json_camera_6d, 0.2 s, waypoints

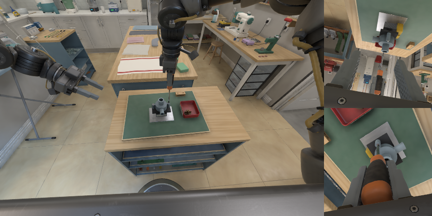R 38 -125 501, 2 65 76, -21 75 -63, 29. L -274 -69 462, 75 40 53, -5 -76 65, 52. Base. Head -2 50. Camera 567, 0 -65 -76
{"right": {"position": [0.038, -0.125, 0.501], "rotation": [0.977, 0.148, -0.152, -0.211, 0.747, -0.631], "gripper": 0.029}, "left": {"position": [-0.274, -0.069, 0.462], "rotation": [-0.660, 0.511, 0.551, -0.047, -0.760, 0.648], "gripper": 0.052}, "base": [0.000, 0.000, 0.000], "head": [-0.041, 0.868]}

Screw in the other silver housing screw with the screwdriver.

{"right": {"position": [0.038, -0.122, 0.504], "rotation": [0.711, 0.524, -0.470, -0.703, 0.543, -0.459], "gripper": 0.000}, "left": {"position": [-0.274, -0.069, 0.462], "rotation": [-0.660, 0.511, 0.551, -0.047, -0.760, 0.648], "gripper": 0.052}, "base": [0.000, 0.000, 0.000], "head": [-0.041, 0.868]}
